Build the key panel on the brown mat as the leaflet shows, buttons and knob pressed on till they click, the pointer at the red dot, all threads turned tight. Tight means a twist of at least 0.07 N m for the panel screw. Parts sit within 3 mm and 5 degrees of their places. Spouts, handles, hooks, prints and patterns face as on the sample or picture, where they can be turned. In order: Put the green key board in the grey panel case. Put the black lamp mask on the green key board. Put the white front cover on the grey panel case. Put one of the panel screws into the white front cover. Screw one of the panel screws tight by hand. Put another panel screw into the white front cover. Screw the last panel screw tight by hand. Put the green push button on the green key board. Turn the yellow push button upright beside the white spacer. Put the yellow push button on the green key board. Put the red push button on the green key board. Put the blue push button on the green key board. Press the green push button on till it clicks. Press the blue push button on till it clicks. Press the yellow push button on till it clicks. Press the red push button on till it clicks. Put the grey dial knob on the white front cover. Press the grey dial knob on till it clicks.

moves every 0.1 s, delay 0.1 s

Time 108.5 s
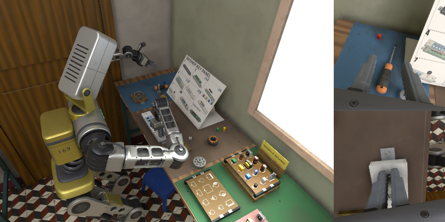C540 R494732466500600500418500443007e511690397 L482691589572559537545501411040e374669551

R500500500500465500500
R500501500500452500500
R500500500500445500500
R500500500500443500500
R499500500499443501500
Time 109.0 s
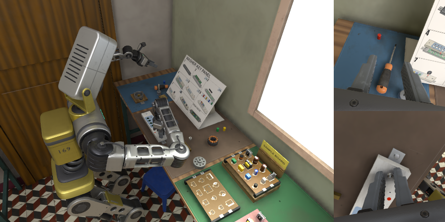C540 R494732466500600500470500404015e512687396 L482691589572559537545501411040e374669551

R500500500499443501500
R500500500500444500500
R500500499500444500500
R500499500500443501500
R500500500500443501500
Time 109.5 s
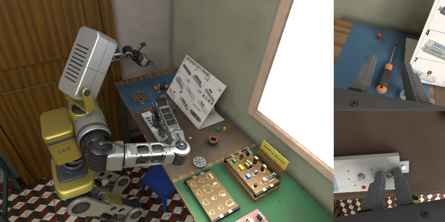C540 R494732466500600500567500426015e513683396 L482691589572559537545501411040e374669551

R500501500500444501500
R500500500500444500500
R500500500500443500500
R500500500500443501500
R501500500500443501500
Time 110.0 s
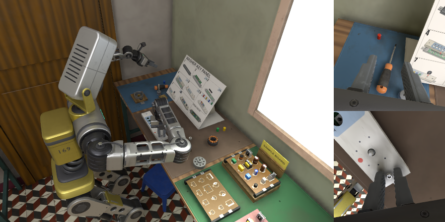C540 R494732466500600500598500520015e513680396 L482691589572559537545501411040e374669551

R500500500500444500500
R500500500500444500500
R500500500500443500500
R501500500500443501500
R500500500499443501500
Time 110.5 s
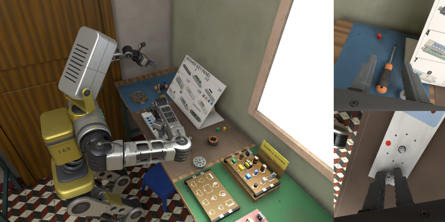C540 R494732466500600500534500594015e514677396 L482691589572559537545501411040e374669551

R500500500499444500500
R499500500500444500500
R500500500500443501500
R501500500500443501500
R500499500500444500500
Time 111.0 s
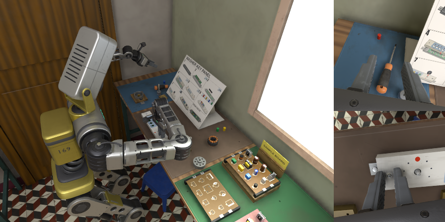C540 R494732466500600500436500577015e514675396 L482691589572559537545501411040e374669551

R500499500500446500500
R500500500500455500500
R500501500500467500500
R500500500500482500500
hold
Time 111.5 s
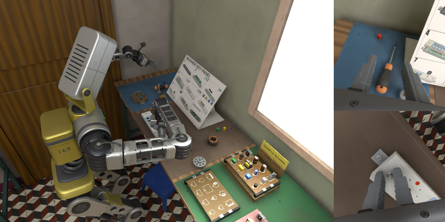C540 R494732466500600500400500502015e514674396 L482691589572559537545501411040e374669551

R500500500500499500500
hold
R500500500500501500485
R500500500500508500500
R500500500500518500500
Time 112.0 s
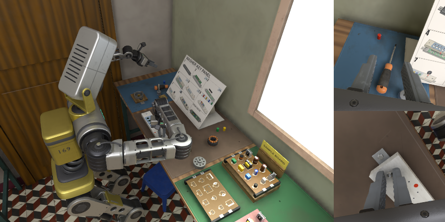C540 R494732466500600500400500498008e514674396 L482691589572559537545501411040e374669551

R501500500500534500500
R501500500500548500500
R500500500500555500500
R500500500500557499500
R500500500500557499500
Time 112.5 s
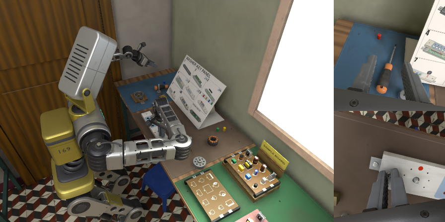C540 R494732466500600500426500567007e514675396 L482691589572559537545501411040e374669551

R500500500500557500500
R500500500500556500500
R500500500500556500500
R500500501500557499500
R500500501500557499500
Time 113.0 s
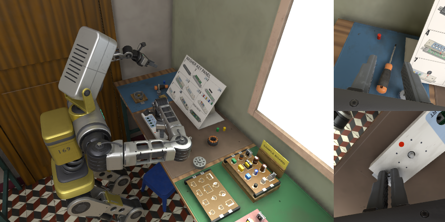C540 R494732466500600500519500598007e514677396 L482691589572559537545501411040e374669551

R500500501501556499500
R500500501501556499500
R500500501501557499500
R500500502501557499500
R500500502501557499500
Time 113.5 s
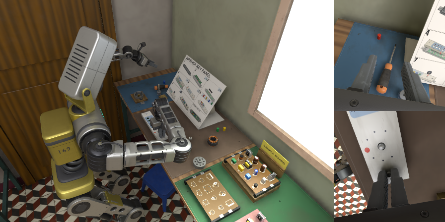C540 R494732465500600499594500534007e513679396 L482691589572559537545501411040e374669551

R500500502501556499500
R500500502501556499500
R501500502501557499500
R501500502501557499500
R501500502500556499500
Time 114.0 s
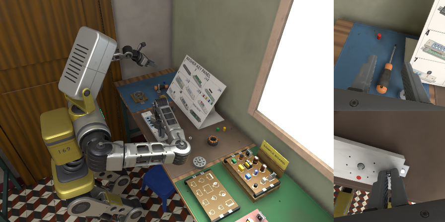C540 R494732465499600500577500437007e513682396 L482691589572559537545501411040e374669551

R501500502500556499500
R501500502500557499500
R501500501500557498500
R501500501500557498500
R501500501500556499500
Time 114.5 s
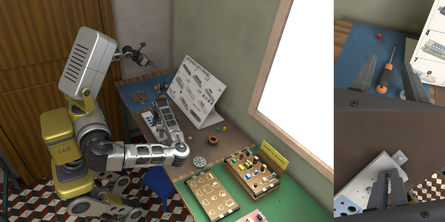C540 R494732466500600500486500401007e512686396 L482691589572559537545501411040e374669551

R501500501501554499500
R501500501501545499500
R501500501500533499500
R501500500500518499500
hold
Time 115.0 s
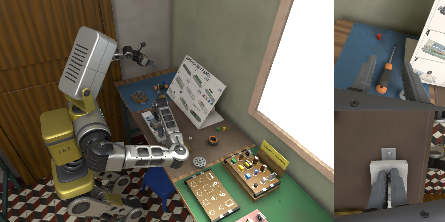C540 R494732466500600500419500441007e511689397 L482691589572559537545501411040e374669551

R501500500500501500500
hold
hold
R501500500500492500510
R501500500500481500509
R501500500500465500500
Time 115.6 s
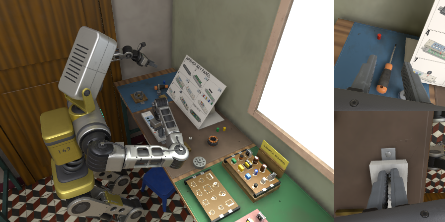C540 R494732466500600500423500437017e511689397 L482691589572559537545501411040e374669551

R500500500500452500500
R499500500500445500500
R499500500500443501500
R500500500500443501500
R501499500500444500500
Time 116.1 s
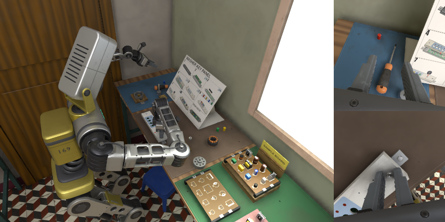C540 R494732466500600500502500400016e512686396 L482691589572559537545501411040e374669551

R500500500500444500500
R500500500500443500500
R500500500500443501500
R500500500499443501500
R500500500500444500500
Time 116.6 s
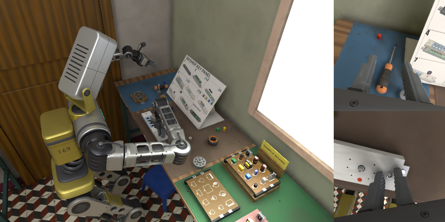C540 R494732466500600500587500450016e513682396 L482691589572559537545501411040e374669551

R500500500500444500500
R500500500500443500500
R500500500500443501500
R500500500500444501500
R500500500500444500500
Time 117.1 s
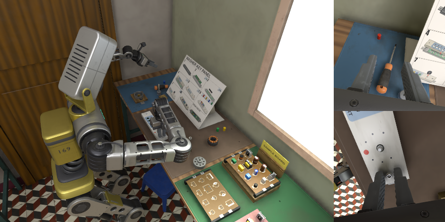C540 R494732466500600500587500549016e513679396 L482691589572559537545501411040e374669551

R500500500500443500500
R500500500500443500500
R501500500500444500500
R500500500499444501500
R500500500499443501500
